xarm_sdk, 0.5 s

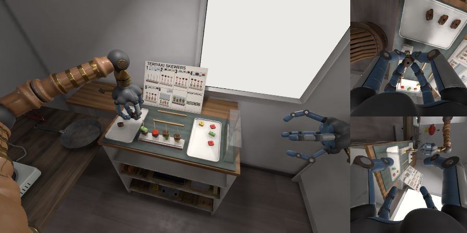R 561 -391 260, 12 94 -33, 73 14 67, 112, tips 0 -66 179, 66 0 179, 0 66 178, -66 0 178. L 667 293 201, 0 1 -100, 60 80 1, 34, tips 0 25 180, 24 0 180, 0 -28 180, -23 0 178. Base. Head 7 45. Camera 117 9 760, 70 9 -71, 12 -99 0
right.set_servo_cartesian([561.4, -391.3, 260.4, 116.1, -41.9, 154.6])
right.set_gripper_position(486)
right.move_thumb(0.0, -65.5, 178.6)
right.move_index(65.8, 0.0, 178.7)
right.move_middle(0.0, 65.8, 178.4)
right.move_ring(-65.8, 0.0, 178.4)
left.set_servo_cartesian([667.3, 293.3, 201.3, 179.5, 0.0, 143.0])
left.set_gripper_position(148)
left.move_thumb(0.0, 25.1, 179.8)
left.move_index(23.6, -0.5, 179.5)
left.move_middle(0.2, -28.5, 180.4)
left.move_ring(-22.6, -0.2, 178.5)
base.move(0.0, 0.0, 0.0)
head.move(7.0, 44.6)

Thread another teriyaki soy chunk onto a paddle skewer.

right.set_servo_cartesian([561.4, -392.0, 260.1, 116.1, -41.9, 154.6])
right.set_gripper_position(488)
right.move_thumb(0.0, -65.2, 178.6)
right.move_index(66.1, 0.0, 178.4)
right.move_middle(0.0, 66.1, 178.4)
right.move_ring(-66.1, 0.0, 178.4)
left.set_servo_cartesian([661.7, 205.2, 221.0, 180.1, -0.1, 145.1])
left.set_gripper_position(82)
left.move_thumb(0.0, 14.5, 175.5)
left.move_index(9.4, 1.3, 172.4)
left.move_middle(0.9, -11.2, 172.9)
left.move_ring(-11.7, -1.5, 172.6)
